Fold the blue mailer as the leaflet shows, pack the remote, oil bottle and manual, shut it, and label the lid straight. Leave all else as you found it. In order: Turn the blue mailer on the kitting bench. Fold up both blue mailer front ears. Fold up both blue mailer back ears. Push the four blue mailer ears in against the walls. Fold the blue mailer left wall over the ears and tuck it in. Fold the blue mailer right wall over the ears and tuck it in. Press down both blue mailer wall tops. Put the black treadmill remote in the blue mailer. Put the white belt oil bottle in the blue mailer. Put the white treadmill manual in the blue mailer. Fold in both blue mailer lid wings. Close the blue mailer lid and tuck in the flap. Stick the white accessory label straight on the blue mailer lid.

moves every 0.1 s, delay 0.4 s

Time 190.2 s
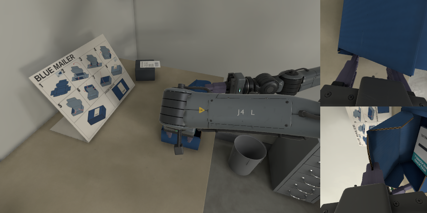C541 R543600394401512502512599497002e686578407 L519629359510593534596500472060e573544299

hold
hold
hold
hold
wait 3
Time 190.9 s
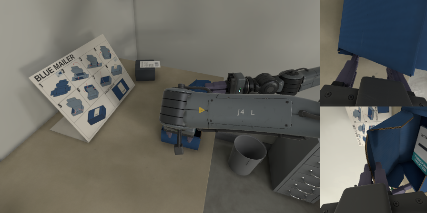C541 R543600394401512502512599496025e686578407 L519629359510593534596500472060e573544299

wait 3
Re496502518
Re491503534
Re488502538
Re486500536
Re483499534
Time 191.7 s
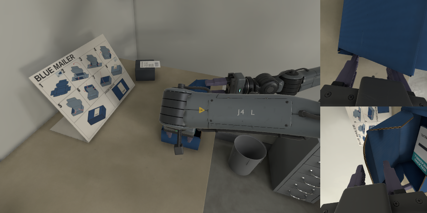C541 R543600394401512502512599496040e685579410 L519629359510593534596500472060e573544300

Re481497533
Re479496531
Re478494529
Re477493527
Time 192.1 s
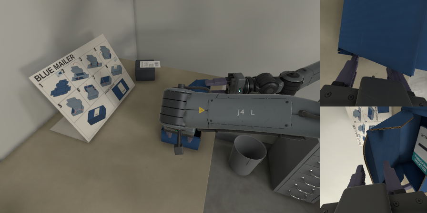C541 R543600394401512502512599497040e679579426 L519629359510593534596500472060e573544299

Re475492525
Re474491523
Re473489520
Re473488518
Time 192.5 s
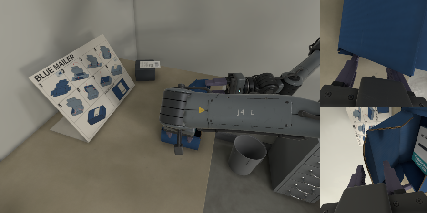C541 R543600394401512502512599497040e669576439 L519629359510593534596500472060e573544299

Re473488516
Re472488514
Re472486512
Re472485509
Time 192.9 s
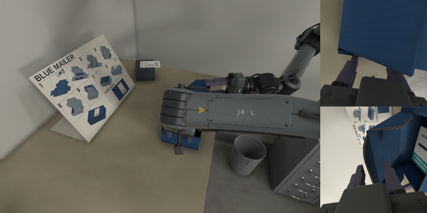C541 R543600394401512502512599496040e657572449 L519629359510593534596500472060e573544299

Re471485507
R504500500e476487506
R515498500e489492506
R522495499500501497500e500496506
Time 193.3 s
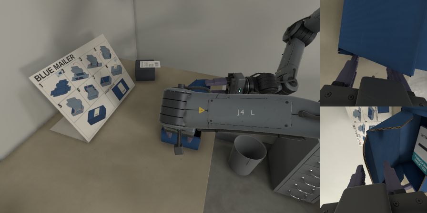C541 R543600394401512502512599497040e645566454 L519629359510593534596500472060e573544299

R515492498499503491500e501497505
R504489498498505486500e497497503
R498488498498505484500e494497501
R496489498499505484500e491497498
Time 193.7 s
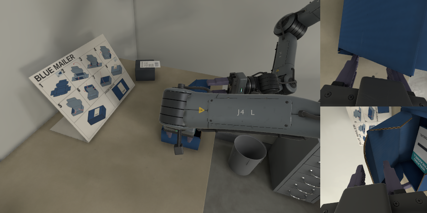C541 R549599394401514502514599496040e639562457 L519629359510593534596500472060e573544299

R495489498499505484500e489497494
R496488498498506484500e487497492
R496488499498506485500e484497490
R495489498498505485500e479495489
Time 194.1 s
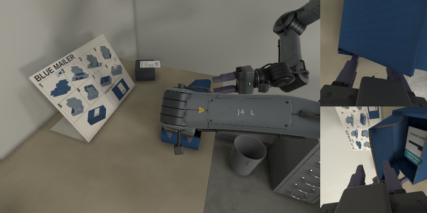C541 R549595393406533508533594493040e636560457 L519629359510593534596500472060e573544299

R495489497498505484500e474489491
R493489497498505484500e478489490
R485491497499505486500e490502483
R477495497499504488500e500515473
